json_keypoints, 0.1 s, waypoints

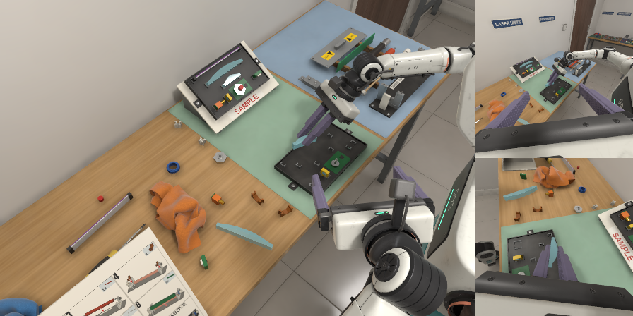R 512 -209 82, 33 50 -80, 84 -55 0, 19. L 307 74 390, 44 -75 -50, -82 -56 13, 128. Base. Camera 267 499 963, 34 -49 -80, -84 -54 -2
{"right": {"points": [472.0, -269.5, 177.1, 495.7, -198.3, 81.5, 528.2, -219.6, 81.6]}, "left": {"points": [254.7, 164.4, 450.1, 246.5, 32.8, 400.2, 367.5, 115.9, 380.7]}, "base": [0.0, 0.0, 0.000]}

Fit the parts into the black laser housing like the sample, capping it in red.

{"right": {"points": [453.8, -288.8, 176.6, 462.5, -215.3, 80.7, 493.5, -226.5, 80.6]}, "left": {"points": [254.6, 164.4, 450.1, 246.5, 32.8, 400.2, 367.4, 115.9, 380.8]}, "base": [-0.2, 0.0, 0.000]}
